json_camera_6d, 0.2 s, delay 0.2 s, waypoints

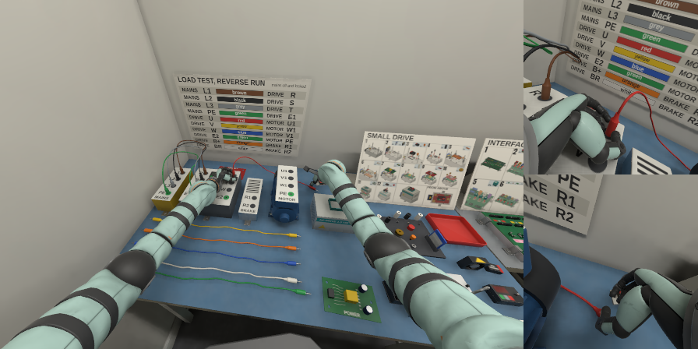R 236 35 811, -29 59 75, 53 -56 64, 11, tips 14 23 90, 15 55 92, 5 37 63. L -117 -2 771, 76 -1 64, 53 57 -62, 10, tips 15 -24 90, 15 -55 91, 5 -36 62. Base. Head -7 36. Camera 602, 1 -75 -66
{"right": {"position": [0.236, 0.035, 0.811], "rotation": [-0.799, -0.583, 0.147, 0.525, -0.558, 0.643], "gripper": 0.011, "thumb": [0.014, 0.023, 0.090], "index": [0.015, 0.055, 0.092], "middle": [0.005, 0.037, 0.063]}, "left": {"position": [-0.117, -0.002, 0.771], "rotation": [0.361, -0.822, -0.441, 0.534, 0.570, -0.624], "gripper": 0.010, "thumb": [0.015, -0.024, 0.090], "index": [0.015, -0.055, 0.091], "middle": [0.005, -0.036, 0.062]}, "base": [0.000, 0.000, 0.000], "head": [-0.121, 0.620]}

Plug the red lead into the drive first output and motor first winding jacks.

{"right": {"position": [0.237, 0.052, 0.823], "rotation": [-0.789, -0.598, 0.145, 0.538, -0.555, 0.635], "gripper": 0.012, "thumb": [0.014, 0.022, 0.091], "index": [0.015, 0.055, 0.092], "middle": [0.005, 0.037, 0.063]}, "left": {"position": [-0.117, -0.001, 0.771], "rotation": [0.353, -0.825, -0.442, 0.535, 0.566, -0.628], "gripper": 0.009, "thumb": [0.015, -0.024, 0.090], "index": [0.015, -0.055, 0.091], "middle": [0.005, -0.036, 0.062]}, "base": [0.000, 0.000, 0.000], "head": [-0.120, 0.621]}
